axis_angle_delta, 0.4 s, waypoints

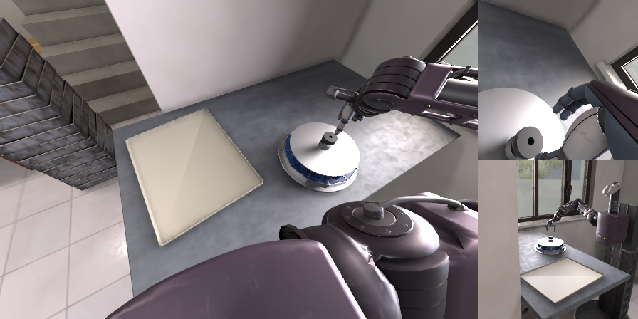R 329 -415 178, 0 0 -100, 62 -78 0, 50, tips 12 8 104, 20 71 105, 5 71 106, -8 34 55, -18 33 50. Base. Head -20 57. Camera 115 -27 510, 51 -18 -84, -34 -94 0

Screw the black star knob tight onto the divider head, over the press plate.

position: 0.0 0.0 2.3; rotation: 0.38 0.87 0.30 0.1; gripper: 5.0; thumb: 0.0 0.0 0.0; index: 0.0 0.0 0.0; middle: 0.0 0.0 0.0; ring: 0.0 0.0 0.0; little: 0.0 0.0 0.0
base: 0.0 0.0 0.0
